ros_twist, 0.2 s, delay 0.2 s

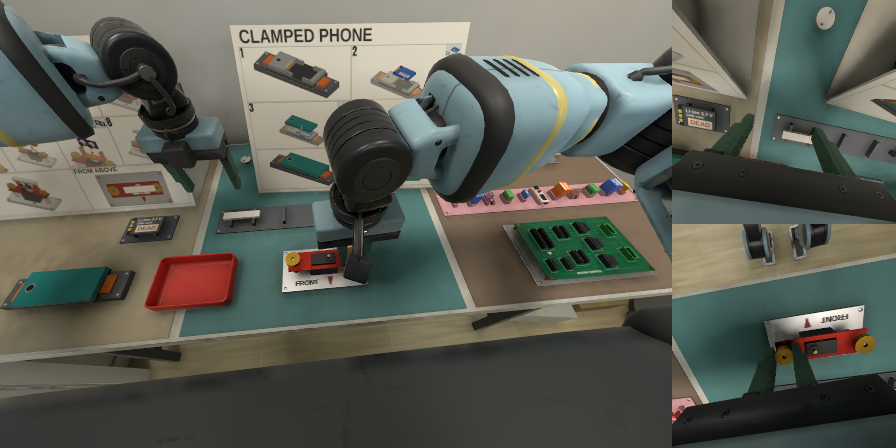R 384 -52 55, -1 0 -100, -6 100 0, 22. L 552 199 76, 0 0 -100, -1 -100 0, 80. Base. Camera 212 -6 406, 56 -6 -83, -10 -99 0

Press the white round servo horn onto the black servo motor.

right_twist: {linear: {x: 0.000, y: 0.000, z: 0.000}, angular: {x: 0.01, y: 0.00, z: -2.10}}
right_gripper: {position: 0.000}
left_twist: {linear: {x: 0.000, y: 0.000, z: 0.000}, angular: {x: 0.00, y: 0.00, z: 0.00}}
left_gripper: {position: 0.080}
cmd_vel: {linear: {x: 0.000, y: 0.000}, angular: {z: 0.00}}
